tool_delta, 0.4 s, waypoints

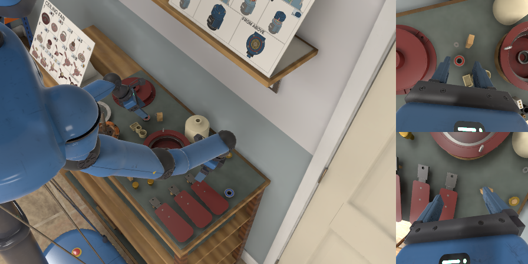R 111 1394 944, -27 96 11, 40 0 92, 94. L -155 1401 1244, 49 86 14, 26 0 -96, 53. Base. Camera 2284, 5 78 63, 100 -6 0

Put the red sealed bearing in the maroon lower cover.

L503495532517506473500 B500500500
